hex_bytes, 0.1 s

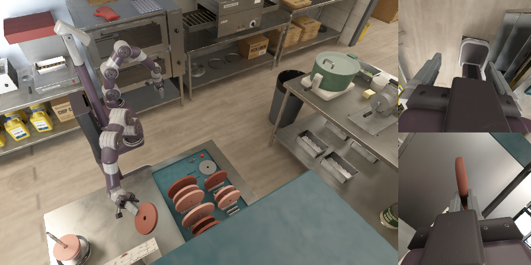R -276 1037 446, 72 -31 -62, -57 -77 -27, 16. L -310 1168 1455, 0 100 0, 50 0 -87, 94. Base. Camera 1398, 0 75 67, 100 0 0

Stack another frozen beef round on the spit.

7AA86D7C875279777BFFF800800800800800800000800800800
